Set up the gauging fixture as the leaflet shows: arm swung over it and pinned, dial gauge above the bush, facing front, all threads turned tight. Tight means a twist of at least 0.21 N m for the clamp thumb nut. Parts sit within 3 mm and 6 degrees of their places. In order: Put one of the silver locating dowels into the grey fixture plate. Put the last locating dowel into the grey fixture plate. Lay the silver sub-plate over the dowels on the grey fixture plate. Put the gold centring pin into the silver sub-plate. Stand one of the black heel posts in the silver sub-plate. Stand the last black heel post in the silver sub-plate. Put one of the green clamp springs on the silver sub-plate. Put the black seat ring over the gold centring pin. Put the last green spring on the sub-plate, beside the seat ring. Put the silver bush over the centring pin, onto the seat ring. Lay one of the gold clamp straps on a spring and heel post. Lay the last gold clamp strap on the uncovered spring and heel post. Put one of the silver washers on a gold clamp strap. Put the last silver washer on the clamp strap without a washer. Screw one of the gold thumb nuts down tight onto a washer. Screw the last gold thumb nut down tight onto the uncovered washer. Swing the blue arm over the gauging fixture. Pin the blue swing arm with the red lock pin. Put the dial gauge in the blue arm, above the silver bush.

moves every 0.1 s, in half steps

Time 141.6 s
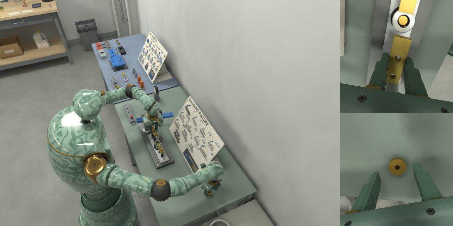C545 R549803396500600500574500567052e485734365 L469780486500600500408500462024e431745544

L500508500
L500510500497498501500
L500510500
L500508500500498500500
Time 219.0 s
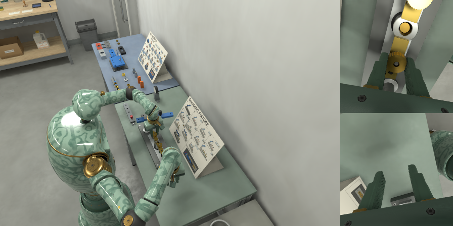C545 R498762388500600501403500474038e460730331 L470785484500600501410501455027e431748542

hold
L499500502500498500510
hold
hold
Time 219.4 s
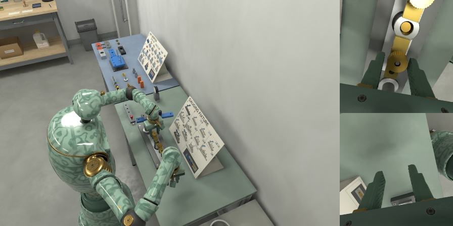C545 R498762389500600500403500474038e460730331 L470786485500600501411501455037e431748542

hold
L499498497500484500500
L498498499500444500500
L500500500500408500500
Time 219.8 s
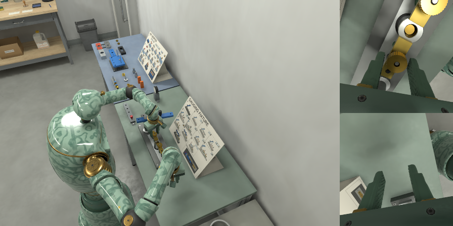C545 R498762389500600501403500474038e460730331 L470786484501600501426501433037e431746543

L500500500500394500500
L500498500500394500500
L498498499500394500500
L498498499500396500500
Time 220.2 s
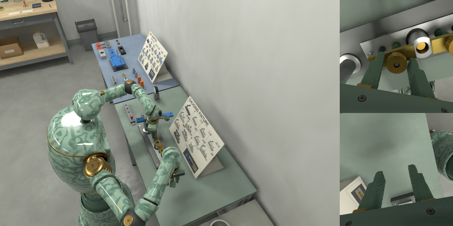C545 R498762389500600501403500474038e460730331 L470786484501600501496501400037e431737544

L500498500500396500500e497468503
L500498500500394500500
L500500500499394502500
L498500499499394502500
